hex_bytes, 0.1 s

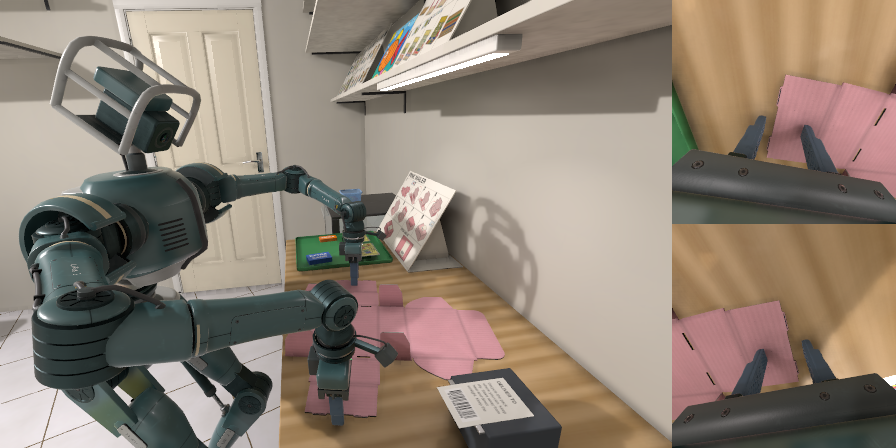R -16 478 471, 1 100 10, -12 10 -99, 49. L 36 480 951, -2 100 -9, -11 -9 -99, 50. Base. Camera 500, -1 30 95, 100 5 0

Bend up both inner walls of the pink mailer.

8027E18228008008008D080581C8218008008008C8800800800
